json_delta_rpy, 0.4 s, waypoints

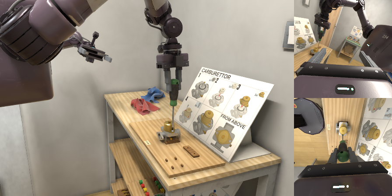R 531 -173 235, -1 -13 -99, 99 -13 1, 32. L 391 178 327, -14 -99 -7, -94 11 33, 110. Base. Camera -20 -769 427, 56 78 -28, 81 -58 1

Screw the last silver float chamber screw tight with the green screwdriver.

{"right": {"position": {"x": 2.0, "y": -0.7, "z": -2.2}, "rotation": {"roll": -0.1, "pitch": 0.3, "yaw": -28.9}, "grip": 0.00}, "left": {"position": {"x": 0.5, "y": 0.0, "z": -0.3}}, "base": {"forward": 0.2, "left": -0.2, "turn_left": 0.0}}
